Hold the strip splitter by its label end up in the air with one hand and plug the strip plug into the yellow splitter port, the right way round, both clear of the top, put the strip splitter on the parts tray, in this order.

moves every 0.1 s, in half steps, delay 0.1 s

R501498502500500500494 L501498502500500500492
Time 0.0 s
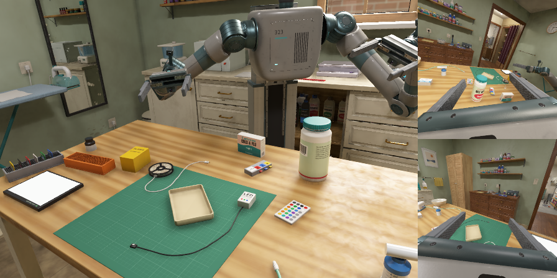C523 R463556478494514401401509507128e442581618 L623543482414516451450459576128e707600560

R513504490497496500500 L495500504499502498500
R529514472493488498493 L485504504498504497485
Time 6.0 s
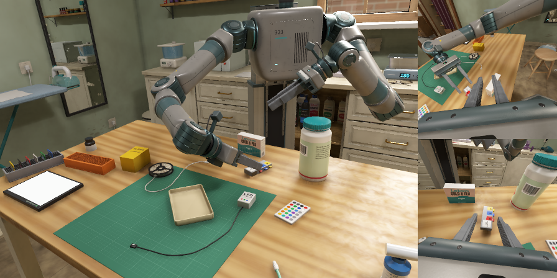C523 R531612463566557548559500419059e463562512 L549574492418557507508500600027e662588520

R504522502500500500500
R502514503
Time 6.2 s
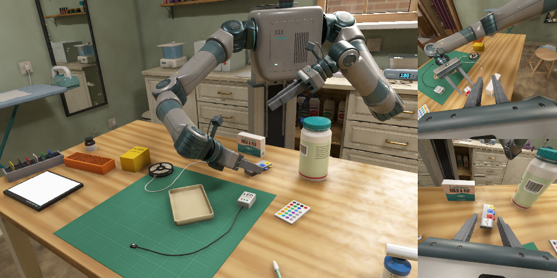C523 R531615463566557548559499420059e464563512 L549574492418557507508500600027e662588520

hold
hold
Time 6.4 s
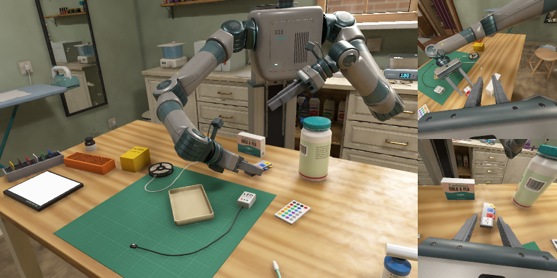C523 R532616463566557549559500419059e465564512 L549574492418557507508500600027e662588520

R501498502
R501498502500500500460
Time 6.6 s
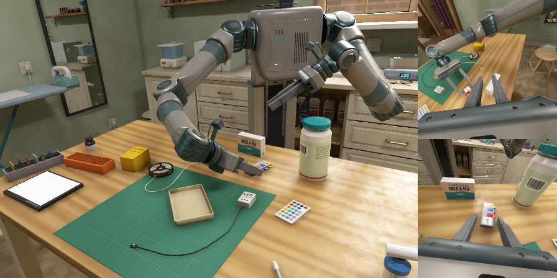C523 R532616463566557549559500419059e465564512 L549574492418557507508500600027e662588520

R501498502500500500460
R501498502500500500460
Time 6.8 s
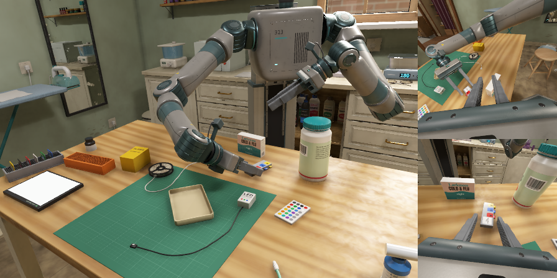C523 R531616463566557549559500419041e465564512 L549574492418557507508500600027e662588520

R501496502500500500490
R502496503500500500490
R502496503500500500490
hold
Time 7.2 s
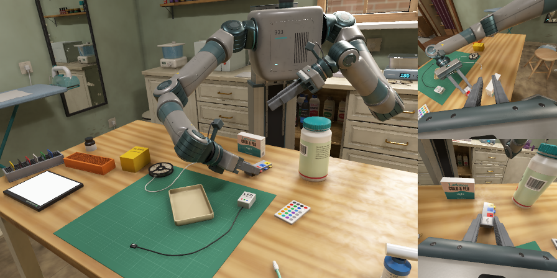C523 R531616463566557549559500419035e465564512 L549574492418557507508500600027e662588520

hold
hold
R501498502
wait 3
R488474504
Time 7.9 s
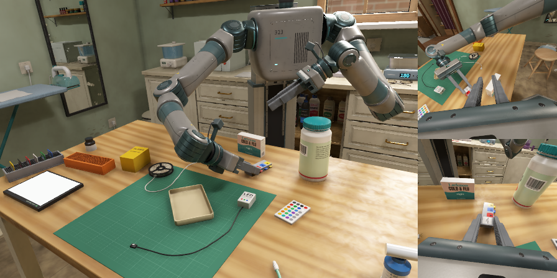C523 R532616463566557549559500419035e465564512 L549574492418557507508500600027e662588520

R471448508498502501500
R448418518498510501500
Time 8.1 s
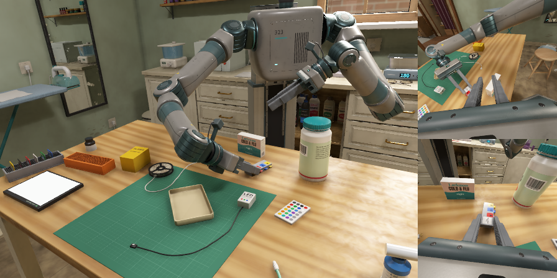C523 R531616463566557549559500419035e465564512 L549574492418557507508500600027e662588520

R434406532500518500500e414450555
R428414547500530500500
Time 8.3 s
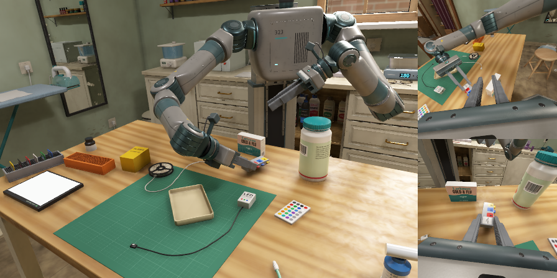C523 R529612463566557548559500419035e461561514 L549574492418557507508500600027e662588520

R429432559500540497500
R437454565500548497500
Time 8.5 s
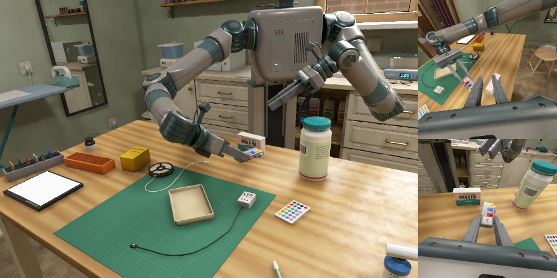C523 R522604466569558543553500415035e453557520 L549574492418557507508500600027e662588520

R445472569500550497500
R452482568502552499500
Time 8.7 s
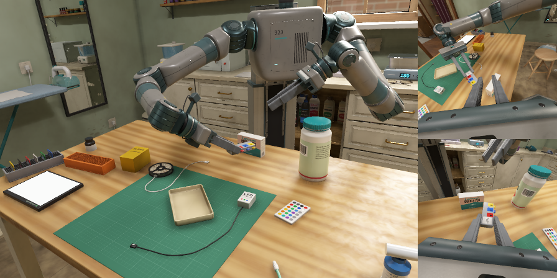C523 R517600471574558534542499409035e443553530 L549574492418557507508500600027e662588520

R454488567502552499500
R452492566502552499500
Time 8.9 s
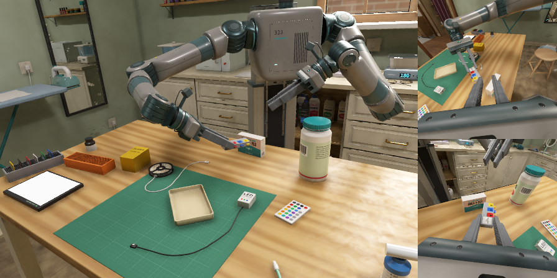C523 R513598476578558523529499404035e435549541 L549574492418557507508500600027e662588520

R451492567502552499500 L497500502
R448494567500552500500 L479510499499502498500
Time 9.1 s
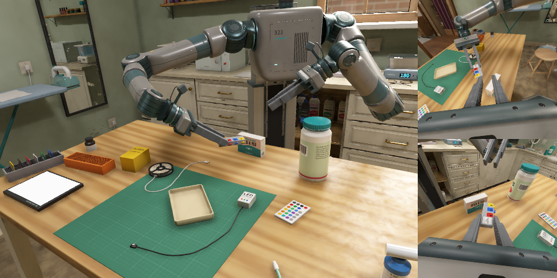C523 R509597481581557512515499401035e428542553 L549574492418557507508500600027e662588520

R448494567500552500500 L453524496
R448494567499552498500 L424542491499504496500
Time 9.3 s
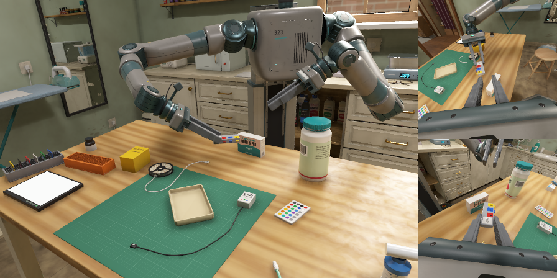C523 R505597486582557501501500400035e424532563 L548574492418557507508500600027e662588520

R447494565500552500500 L402558489499506496500e413506497
R445494566500552500500 L386566488499506496500
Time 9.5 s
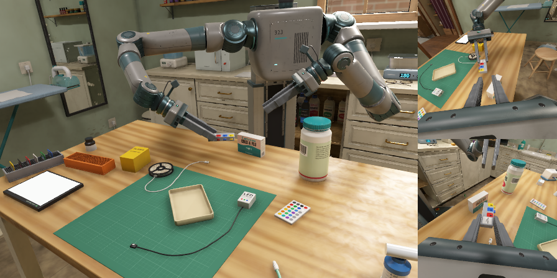C523 R501597491582557489487499401035e422521572 L543577491419558507509500600027e658588520

R444494565500552500500 L380570488499506496500
R446494563500550500500 L378570487499506496500
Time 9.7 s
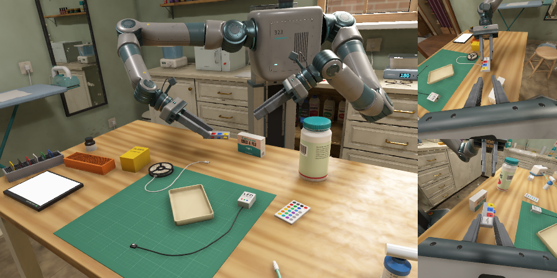C523 R497596496579557478473499404035e422511579 L535582490420559509511500599027e650589519

R449494558500546500500 L378570487499506496500
R459496551500536500500 L378570487498506497500
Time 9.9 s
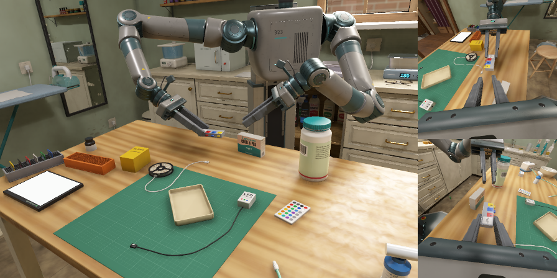C523 R493596501576556467460499408035e422503586 L525588489421560511513499599027e643589519

R470496539502528499500 L378570487496506495500e387482505
R483498526 L385566487496506495500e388478507
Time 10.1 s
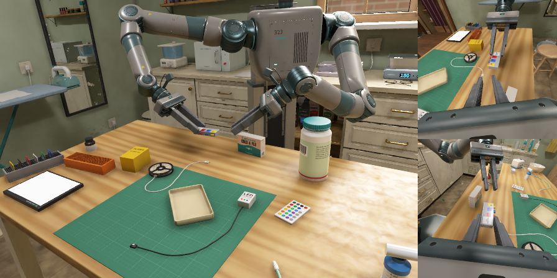C523 R490596504572556460452499412035e423499593 L518592488421560512515499599027e635588519

L393560488498506497500e400468503
R498498507 L413550490498504497500e425458493
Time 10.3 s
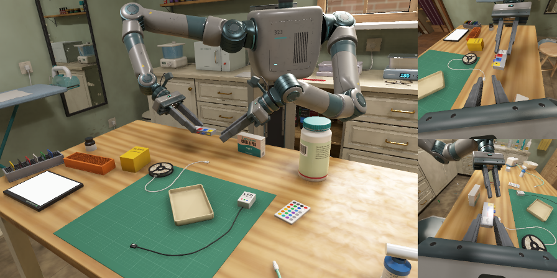C523 R487596507569556454445500417035e424498597 L506599487423562514517500598027e626586520

R500496503500502500500 L434538494e448456485
L461522495499500498500
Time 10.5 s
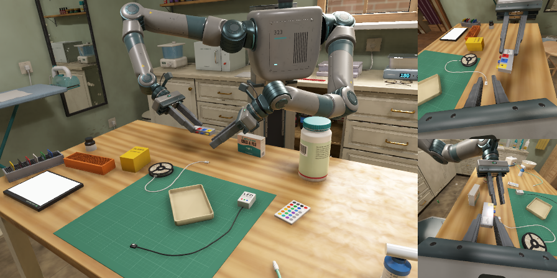C523 R486596508568556454444500417035e424498598 L498603486423562515519500598027e619583520

hold
L494502499
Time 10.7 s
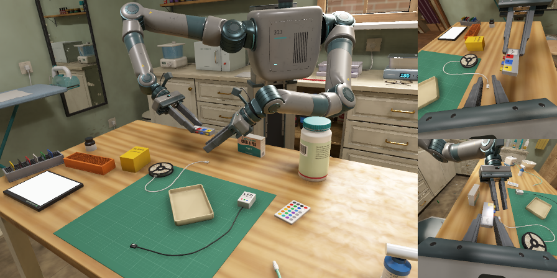C523 R486596508568556453443500418035e424498598 L493606485424563516520500598027e616580519

hold
hold
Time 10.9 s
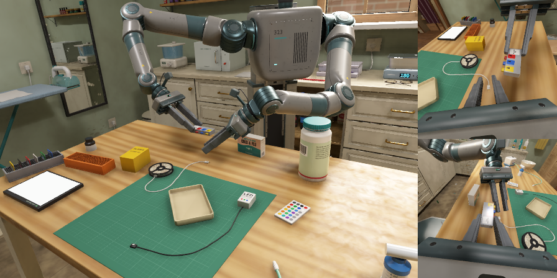C523 R486596508568556453443500418035e424498598 L493606485424563515520500598027e616579518

hold
L500508503
L497518502500502500500
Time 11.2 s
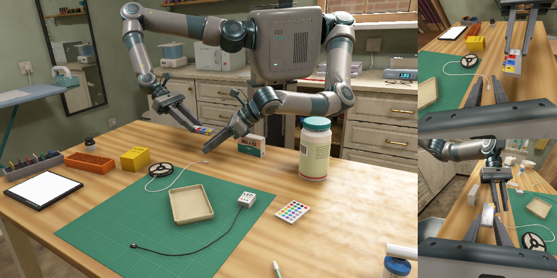C523 R486596508568556453443500418035e424498598 L492607485424563515519500598027e616579518

L494530502e490496500
L492534503498504501500e492490496
